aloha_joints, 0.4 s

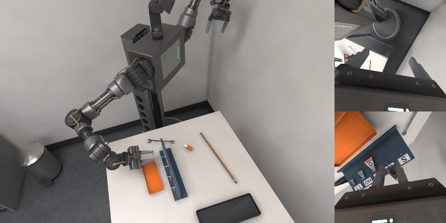R joints 121 123 -123 107 -59 40 55, 296 -506 112, 55 72 -43, -63 69 35, 29. L joints -7 138 47 127 -60 70 140, 293 269 439, -19 -19 -96, 53 80 -27, 110. Torso joints 704. Base. Camera 705 -869 1029, -40 54 -74, 85 52 -8
[-0.123, 2.407, 0.827, 2.213, -1.041, 1.220, 2.447, 1.00, 2.113, 2.154, -2.141, 1.861, -1.030, 0.704, 0.956, 0.27, 0.704, 0.000, 0.000, 0.000]

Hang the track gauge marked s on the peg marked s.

[-0.126, 2.407, 0.827, 2.214, -1.040, 1.217, 2.449, 1.00, 2.132, 2.240, -2.256, 1.923, -1.007, 0.673, 0.854, 0.22, 0.705, 0.000, 0.000, 0.000]
